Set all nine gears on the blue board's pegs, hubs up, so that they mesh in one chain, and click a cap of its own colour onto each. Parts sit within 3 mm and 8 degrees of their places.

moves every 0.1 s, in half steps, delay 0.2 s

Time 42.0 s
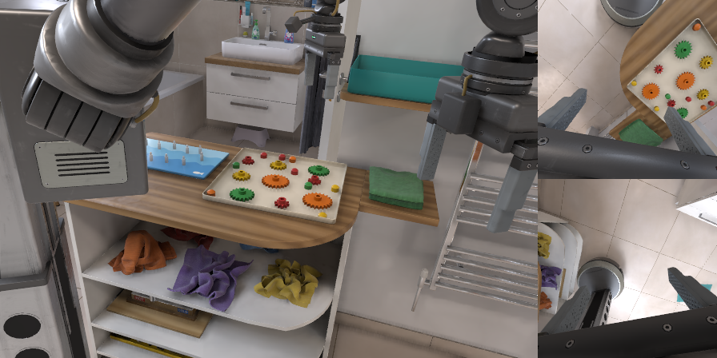C526 R559549352500600500528500404110e507471318 L533551478500600500472500596110e473457501

hold
hold
hold
hold
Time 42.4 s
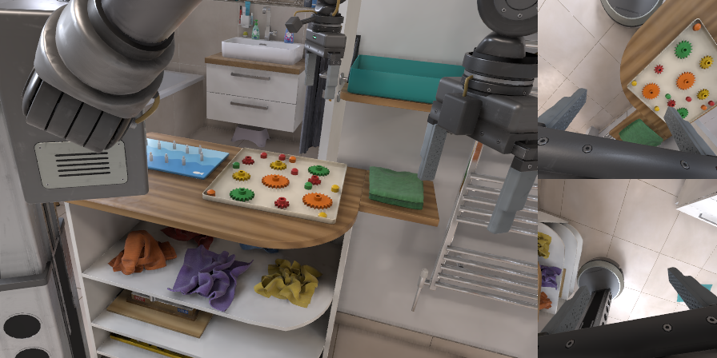C526 R560549352500600500528500404110e507471318 L533551478500600500472500596110e473457501

L504514508501490498460
L508532518501478496460
L513558535502468494460
L517578547502464494460e538544542
L520594555503460493460e550566561
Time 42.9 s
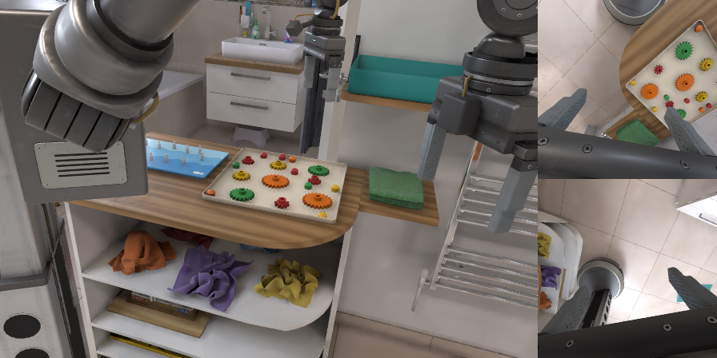C526 R559549352500600500528500404110e507471318 L534554479501600501465500594105e474458502

L523598558505458493462e552578567
L522598560505458493500e551586564
L522600560507460494500e547592558
L521600559507460494500e542594552
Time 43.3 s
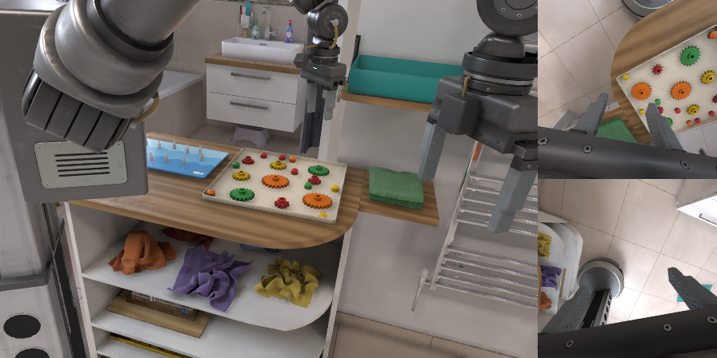C526 R560549352500600500528500404110e507471318 L538571489505600503442500582047e483470513

L521600559507460494500e537600548
L521600559507458494500e533596538
L521600559506458496500e529600532
L521598559506460496500e526596522
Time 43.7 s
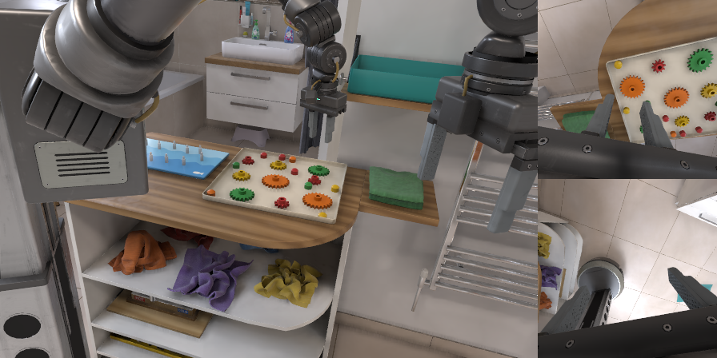C526 R560549352500600500528500404110e507471318 L542591501507599509422500562038e492488523

L519600558508460496500
L518602554508460496500e523598502
L516602549508460496500e520606499
L513602539508460496500
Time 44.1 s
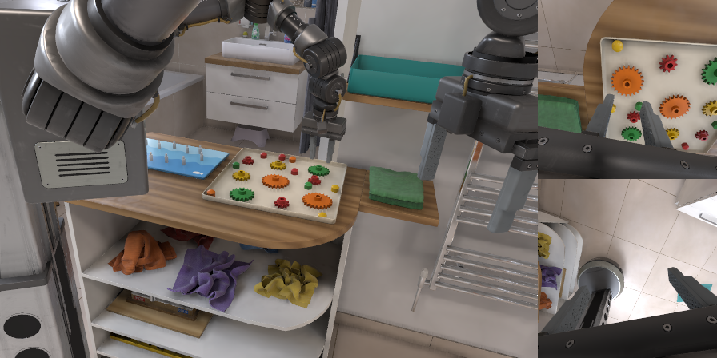C526 R560549352500600500528500404110e507471318 L546611513506599515407500538038e497508528

L508598529510460497500
L504580517507464498500e512584473
L502554507505472498500e507564481
L499526502503484499500e501536492
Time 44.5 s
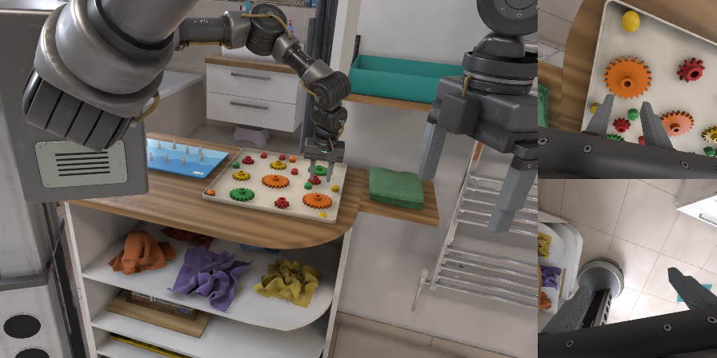C526 R560549352500600500528500404110e507471318 L548631521502598521401499511038e501528526

L498510499503494499500
hold
hold
hold
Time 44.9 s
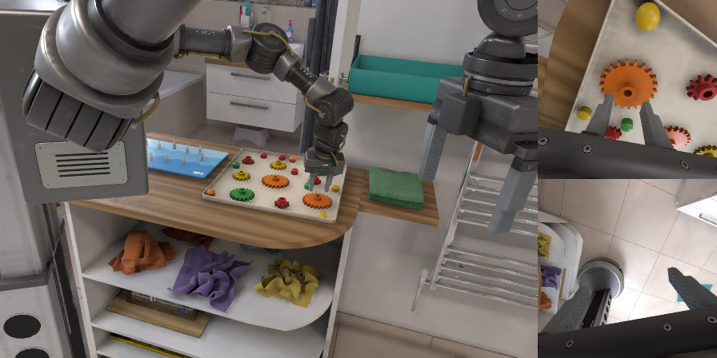C526 R560549352500600500528500404110e507471318 L549638522499597524400500497038e502536523

L503512499
L503526499
L501536498
L500532500
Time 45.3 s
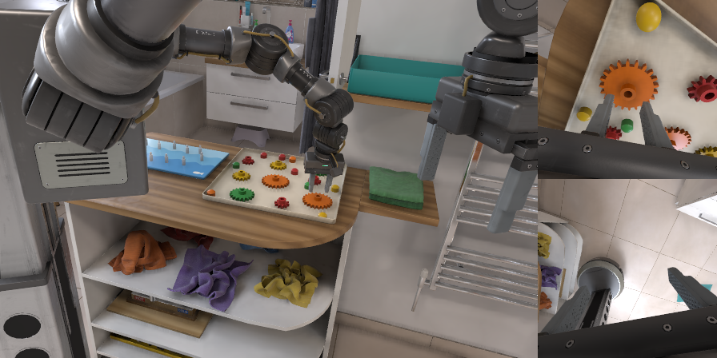C526 R559549352500600500528500404110e507471318 L549640522499597524400500497038e502537523

L500522500
hold
hold
hold
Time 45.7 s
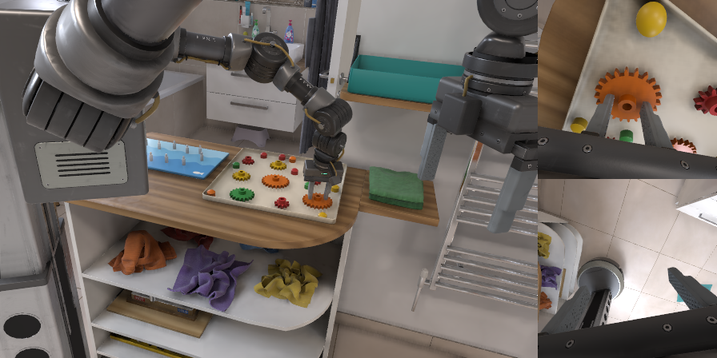C526 R560549352500600500528500404110e507471318 L549645522499597524400500497038e502542521

L500500500500500500474
hold
hold
hold
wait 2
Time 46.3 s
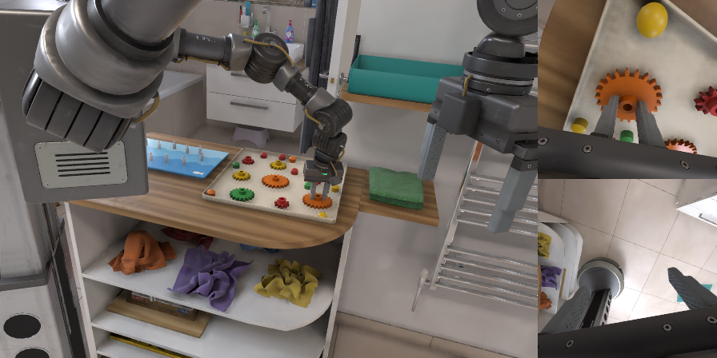C526 R560549352500600500528500404110e507471318 L549645522499597524400500497023e502542520

L500490500
L500474500
L486454510500496500500
L459444523500490500500
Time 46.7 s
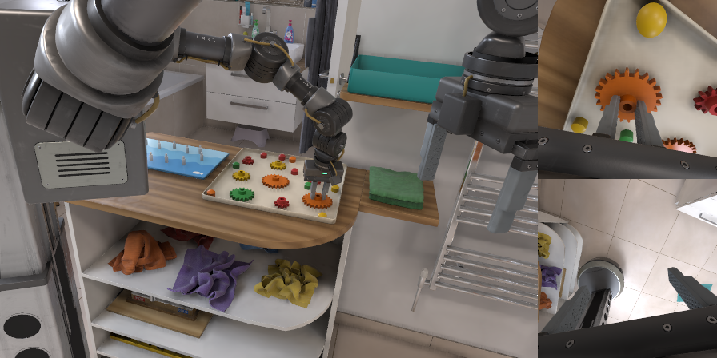C526 R560549352500600500528500404110e507471318 L549644522499597524400500497022e502542520

L430448540500482500500
L408466551497478501500
L395482559497474501500
L391490562499474502500
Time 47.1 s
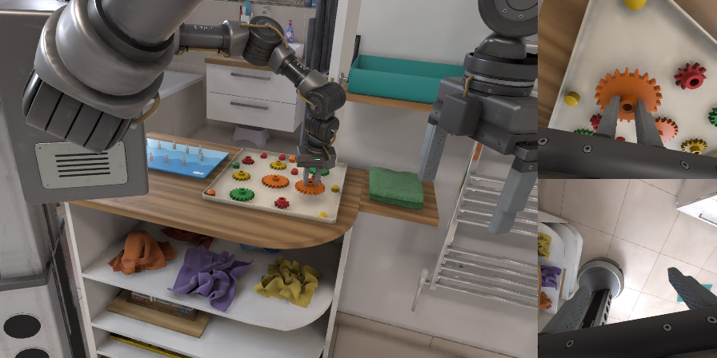C526 R560549352500600500528500404110e507471318 L540635527498597525401501490022e499533531

L392494560499474502500
L393494558499474502500
L390492559500472500500
L392492560502474501500
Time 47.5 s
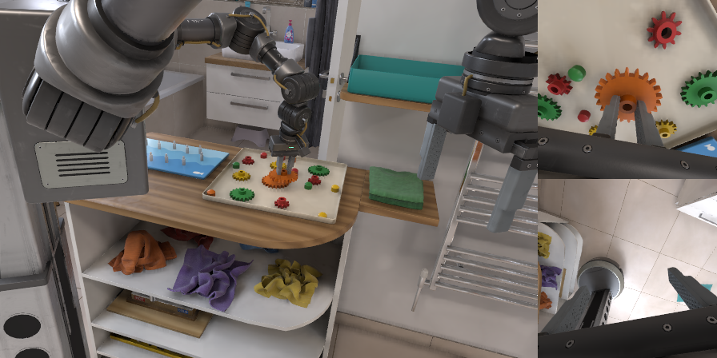C526 R560549352500600500528500404110e507471318 L519633539494597523404500472022e487529550

L391494562502472501500
Re500500500 L392496560499474502500e414490564
L393494558499474502500
L393494556499474502500
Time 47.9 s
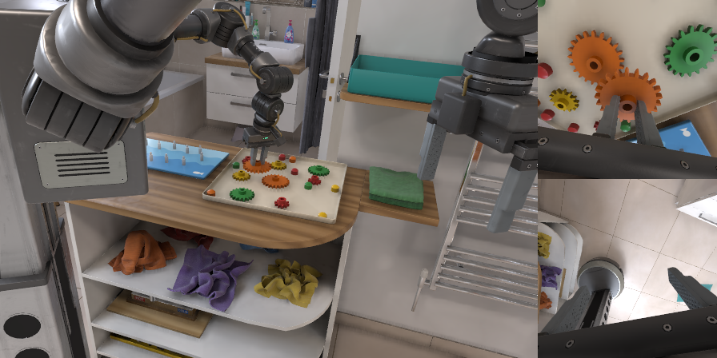C526 R559549352500600500528500404110e507471318 L498631551490597522411501455022e471528565

L393494558500472500500
L392496560500472500500
L395496559500474500500
L395496559500474500500
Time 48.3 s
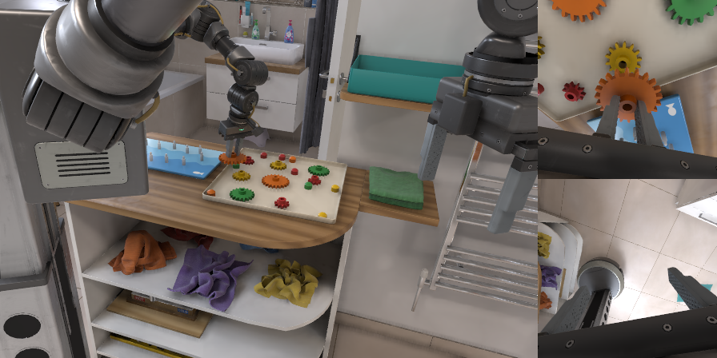C526 R560549352500600500528500404110e507471318 L476630562486597519421500439022e451527577

L392496560502474501500
L392498560502474501500
L393498558500474500500
L395498557500474500500
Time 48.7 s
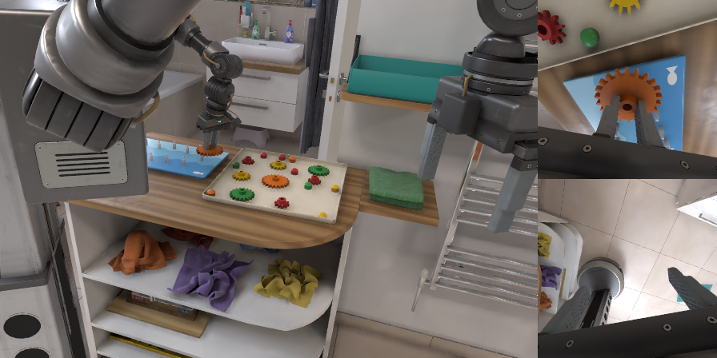C526 R560549352500600500528500404110e507471318 L455630574483597516433500426022e426528584

L393500556499474502500
L393500558501474503500
L395500559500474500500e391516478
Re500496500 L395498559502474501500e403502474
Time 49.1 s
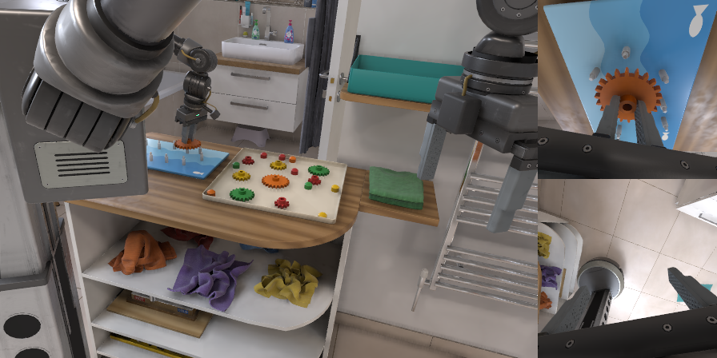C526 R559549352500600500528500404110e507471318 L434630585480597512447499415022e400531584

L393498558502474501500e417488475
L393500558502474501500e430480476
L397500558500474500500e440480477
L400502556500472500500
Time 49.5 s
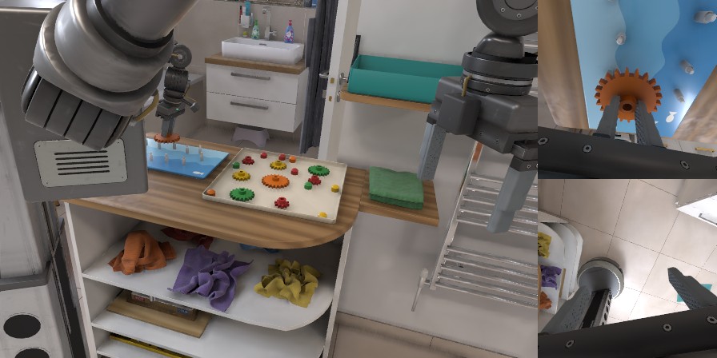C526 R559549352500600500528500404110e507471318 L413629597478597508463500407022e380533579

L414506547502476501500
L443514532502480501500
L468516518502486501500
hold
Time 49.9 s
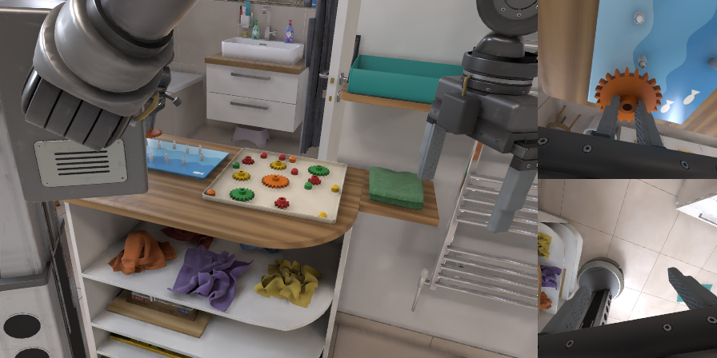C526 R559549352500600500528500404110e507470318 L396630606477597505478500402022e371530575

L497502501500498500500
L501498498
hold
hold
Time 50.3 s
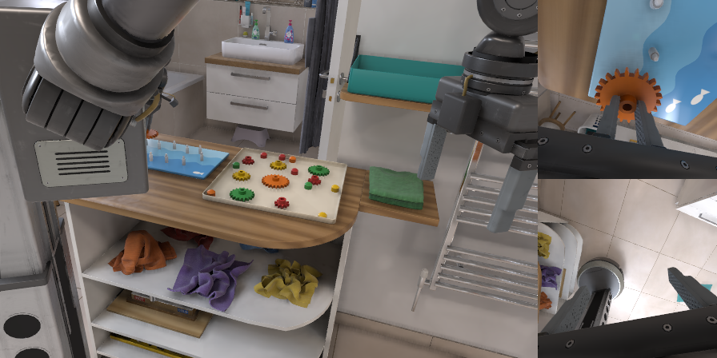C526 R560549352500600500528500404110e507470318 L392632609476597504485500401022e371530575

L500504500
L500508500
L501512498
L500512500
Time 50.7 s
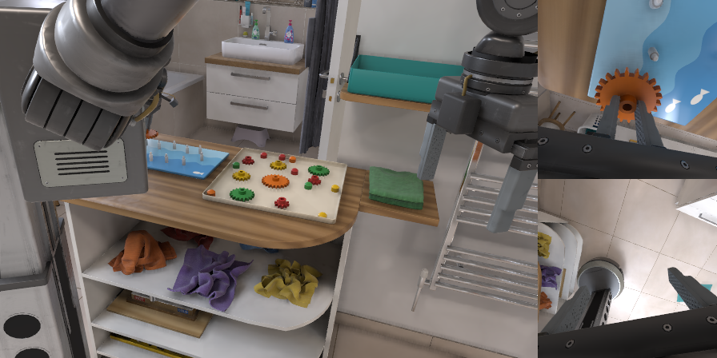C526 R559549352500600500528500404110e507470318 L392633609476597504485500401022e371530575

L500512500
L500510500
L500510500
L500512500
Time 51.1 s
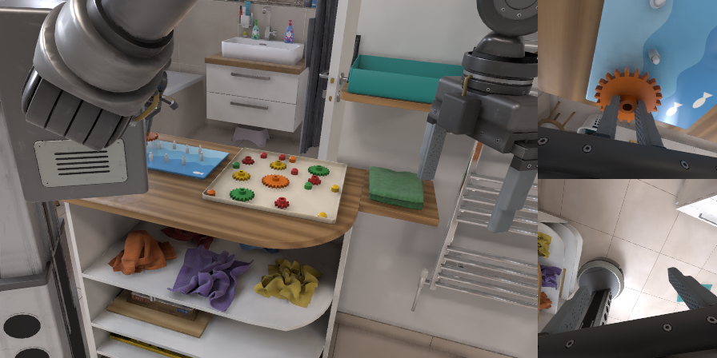C526 R559549352500600500528500404110e507470318 L392635609476597504485500401022e372530576

L500512500
L501512498
L501512498
L500512500
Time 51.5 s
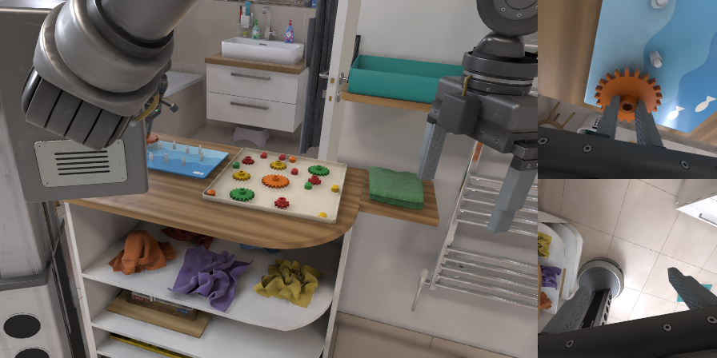C526 R559549352500600500528500404110e507470318 L392637609476597504485500401022e373530576

L500512500
L498512499
L500512500
L500510500
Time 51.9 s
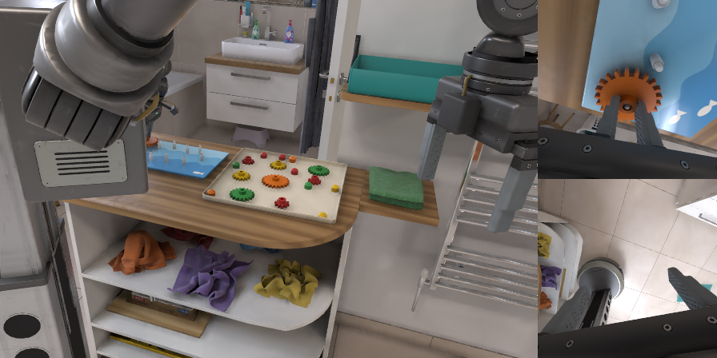C526 R559549352500600500528500404110e507470318 L392640609476597504485500401022e375531577

L500508500
hold
L500502500
hold
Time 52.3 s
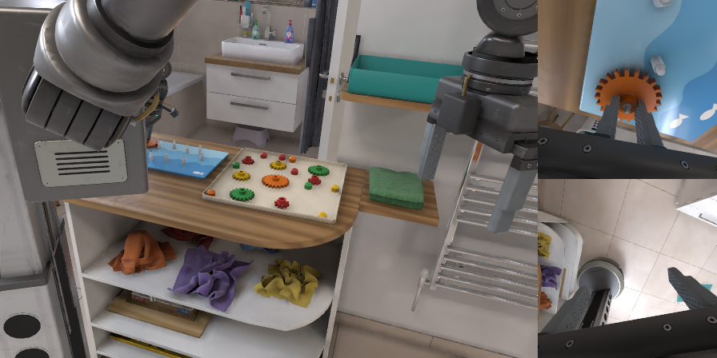C526 R559549352500600500528500404110e507470318 L392642609476597504485500401022e376531578

hold
L500498500500500500515
hold
hold
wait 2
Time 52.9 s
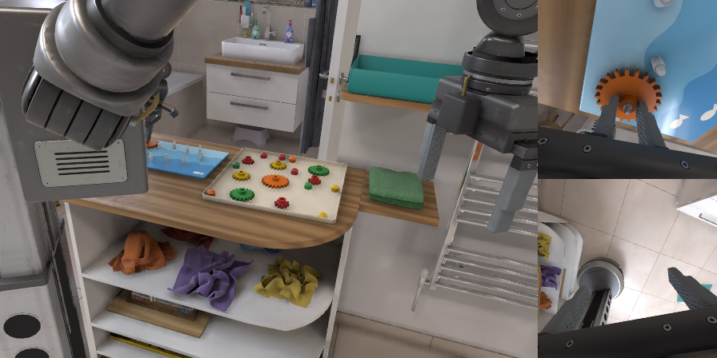C526 R559549352500600500528500404110e507470318 L392642609476597504485500401033e376531578

L500486500
L504468500
L524446492501500498500e473496488
L552436481500500496500
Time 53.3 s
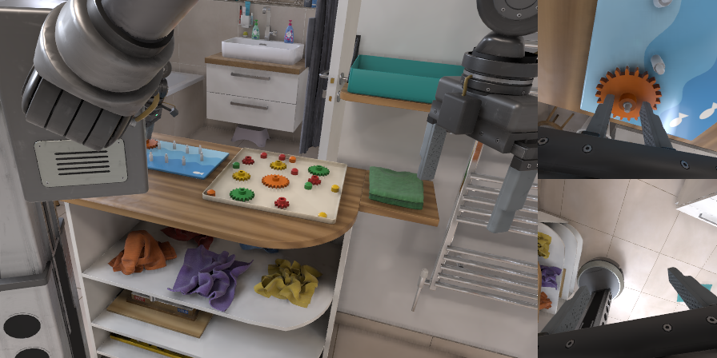C526 R560549352500600500528500404110e507470318 L392640609476597504485500401037e376531578

L581448471498502493500
L605470465497502490500
L617490463497502490500
L619498461497500490500
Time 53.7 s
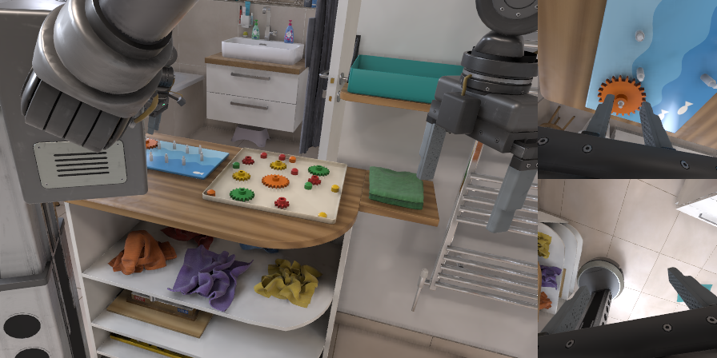C526 R559549352500600500528500404110e507471318 L403630605480598504484500401037e373530576

L617502461497502490500
L616502458497502490500
L615500460499502491500
L615500460499502491500
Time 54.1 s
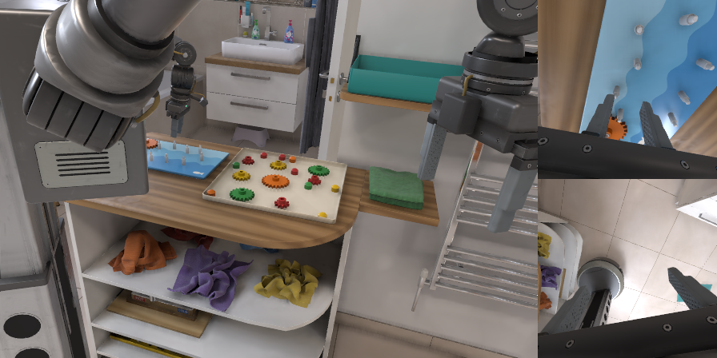C526 R560549352500600500528500404110e507471318 L427630597486599502483500401037e384531581

L617502461498502489500
L615504460498502489500
L615504462497500490500e584504508
L617504461497500490500e590500504
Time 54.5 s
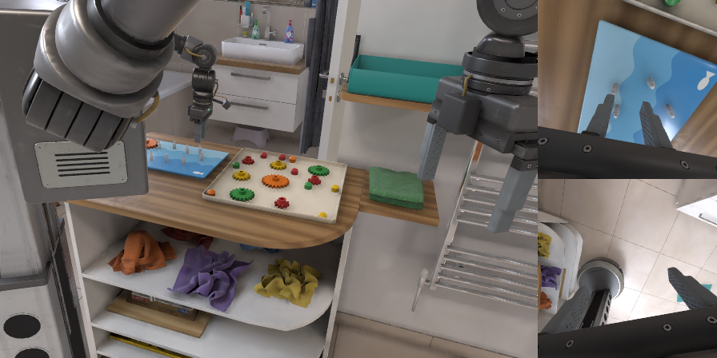C526 R560549352500600500528500404110e507471318 L450630589493600501482500402037e399533584

L619504461498502489500
L617504461500502489500
L615506460499502491500
L615506460497502490500
